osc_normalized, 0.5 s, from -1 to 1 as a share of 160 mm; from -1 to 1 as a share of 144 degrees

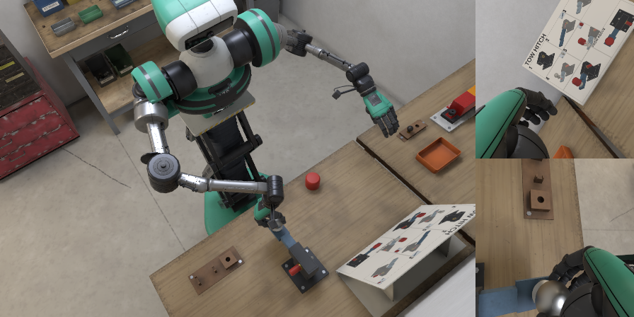R 490 -79 994, 26 35 -90, -55 -71 -44, 42, tips 17 18 124, 22 74 125, 4 75 126, -13 69 121, -27 71 109. L 439 441 1061, 37 19 -91, -90 30 -30, 75, tips 15 -2 124, 21 -91 125, 4 -92 125, -12 -92 122, -27 -90 109. Base. Camera 922 -332 2166, -52 21 -83, 53 84 -13

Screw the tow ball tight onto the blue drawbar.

[-0.032, 0.024, -0.005, -0.001, 0.001, -0.442, 0.46, 0.006, 0.100, -0.021, -0.004, -0.049, -0.010, 0.000, -0.022, -0.006, 0.000, 0.000, 0.000, 0.000, 0.000, 0.000, 0.000, 0.000, 0.000, 0.000, 0.000, 0.000, -0.55, 0.000, 0.000, 0.000, 0.000, 0.000, 0.000, 0.000, 0.000, 0.000, 0.000, 0.000, 0.000, 0.000, 0.000, 0.000, 0.000, 0.000, 0.000]
